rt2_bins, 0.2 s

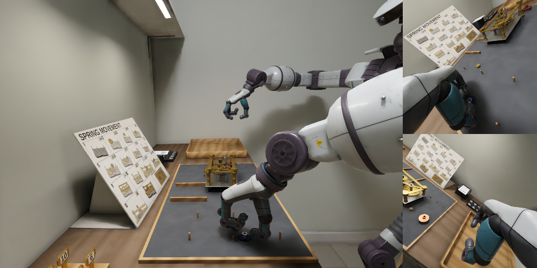R 641 -470 213, 0 0 -100, 100 9 0, 19, tips 24 31 133, 25 86 135, 9 54 93. L 714 311 21, 0 0 -100, -82 57 0, 14, tips 24 -33 133, 26 -82 135, 9 -54 93. Base. Camera 794 851 357, 3 -99 -16, -100 -2 -3

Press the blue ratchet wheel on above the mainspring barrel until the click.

0 128 128 128 128 128 128 214 128 128 128 128 128 128 128 128 128 128 128 124 128 128 128 231 128 127 128 128 130 128 128 128 128 128 128 128
